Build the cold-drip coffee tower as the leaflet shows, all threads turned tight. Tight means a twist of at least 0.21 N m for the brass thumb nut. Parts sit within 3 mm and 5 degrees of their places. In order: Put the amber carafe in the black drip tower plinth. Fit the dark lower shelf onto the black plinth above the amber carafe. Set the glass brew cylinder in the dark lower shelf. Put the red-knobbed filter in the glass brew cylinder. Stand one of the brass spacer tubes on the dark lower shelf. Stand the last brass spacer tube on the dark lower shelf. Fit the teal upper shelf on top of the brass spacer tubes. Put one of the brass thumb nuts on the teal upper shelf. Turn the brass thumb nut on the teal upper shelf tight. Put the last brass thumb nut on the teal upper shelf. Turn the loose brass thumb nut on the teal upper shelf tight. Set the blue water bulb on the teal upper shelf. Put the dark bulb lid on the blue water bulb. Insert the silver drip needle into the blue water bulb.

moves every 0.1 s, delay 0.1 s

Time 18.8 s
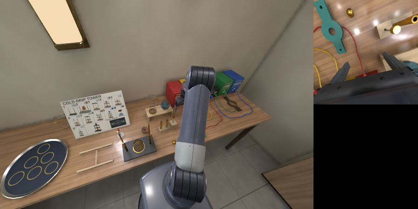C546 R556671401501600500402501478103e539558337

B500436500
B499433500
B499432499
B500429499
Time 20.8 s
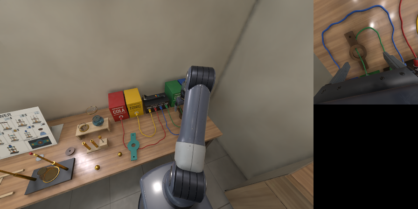C546 R555671401500600500402500478103e540558337

B500482500
B500489500
hold
hold
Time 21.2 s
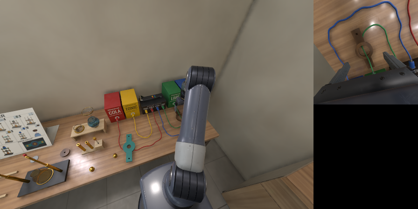C546 R555671401500600500402500478103e541558337

hold
R501505500500505500500
R502511500500510500500
R503516501500514500500
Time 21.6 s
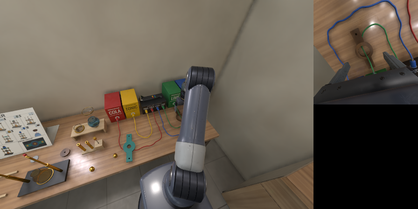C546 R556672401500600500401500483103e542558338

R504519501500517500500
R504521501500518500500
R503520500501518500500
R503520500501517500500
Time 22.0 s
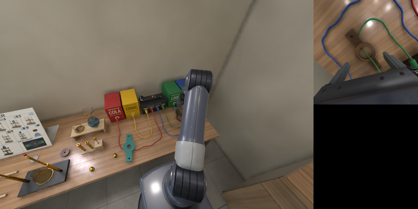C546 R557681402500600500400500508103e543563342

R504519501500515500500
R503517501500511500500
R501515500500506500500
R500509499
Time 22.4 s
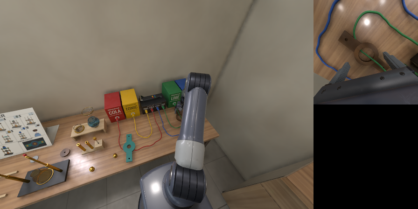C546 R558689402500600500404500527103e545569345

hold
hold
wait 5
R494492502504497499481
R488485505508492498460
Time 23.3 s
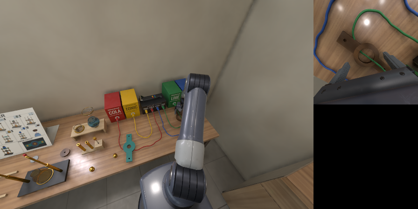C546 R558691402500600500404500528103e545570346

R482481508510489498460
R478480510511487498460
R474482511513486499463
R472486511513486500470
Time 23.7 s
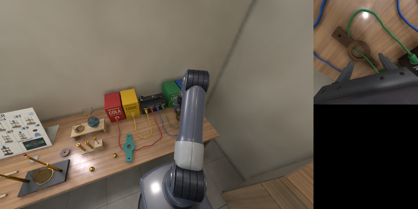C546 R551683406502599514401500513072e540563342

R471491512513487500500
R469494513513487501500
R466497513512486502500
R466498513512486502500
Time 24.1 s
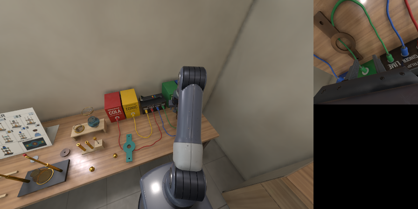C546 R538679412498594533400500493042e534558339

R467499512512487502500
R471500510511488503500
R479505507508491502500
R489508505505495501500
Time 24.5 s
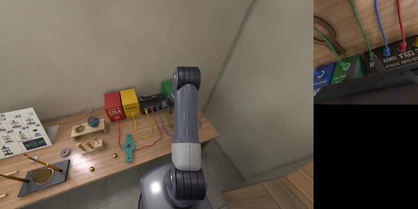C546 R524679417487587547404500473042e530559340

R495505502
R498501500
hold
hold
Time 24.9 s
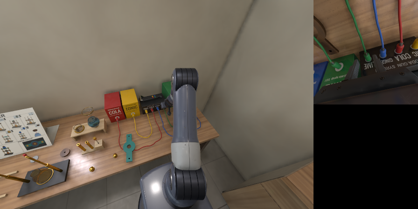C546 R521681419485585550405501469042e529561342

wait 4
R497506504
R495512508500500501496
R495514509
R496512507500500500492
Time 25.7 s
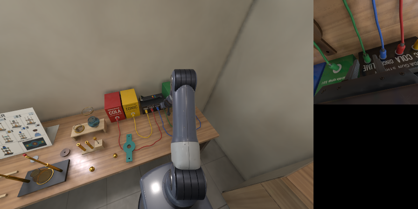C546 R520684421484585550405500469042e528564344

R497510506
R498509506
hold
R500501500
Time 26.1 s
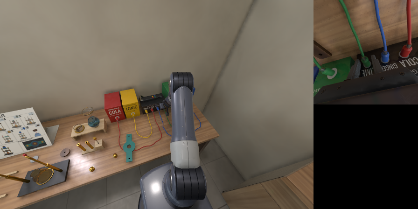C546 R519689424484585550405500469034e527569347

hold
R500499499500500500479
hold
hold
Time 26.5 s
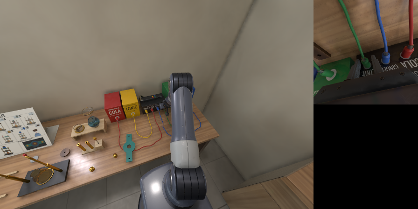C546 R518690424484585550405500469030e527570347

hold
hold
hold
R501499499500500500494
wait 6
R501499500
hold
hold
R502499499501500500490
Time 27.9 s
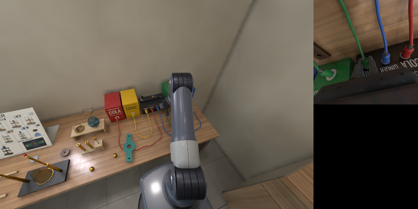C546 R518690424484585550405500469018e527570348

hold
R502499498
R502499497
R503498496
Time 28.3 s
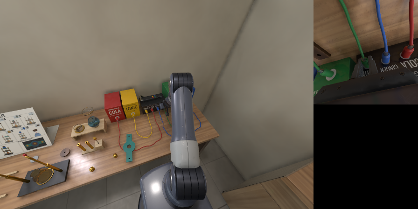C546 R519690424484585550405500469018e528570347

R503498495
R503498494
R503498493
R504498492
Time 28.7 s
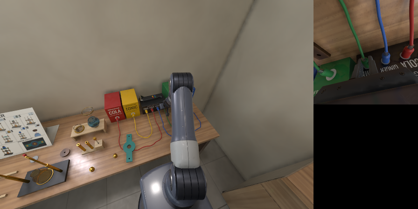C546 R519690424484585551405500469018e528569347

R504498491
R504498491
R504498491
R504498491
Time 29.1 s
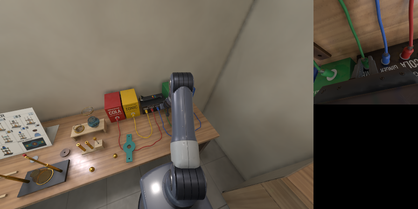C546 R519690423484585551405500469018e528569346

R504498491
R503499494
R503499496
hold
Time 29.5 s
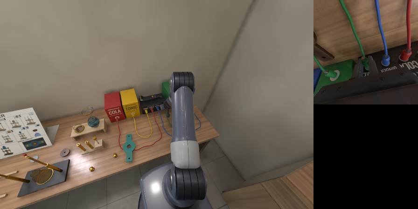C546 R520690421484585550405500469018e528568347

hold
R500499499
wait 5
R499499499
hold
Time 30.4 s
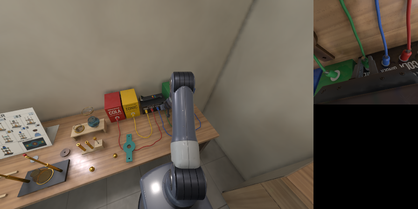C546 R520690420484585550405500469018e528568346

hold
hold
R500499500
R500499502
R499500503
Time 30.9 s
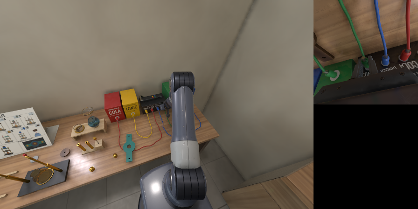C546 R520690421484585550405500469018e528568346

R499499504
R499499504500500500500
R499499505
R499499505
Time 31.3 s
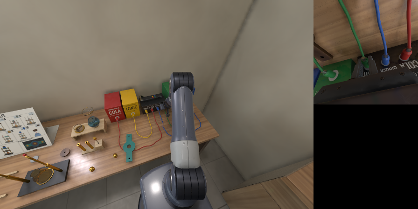C546 R519690422484585550405500469018e528569347

R499499505
R499499504
R499499504
R499499505
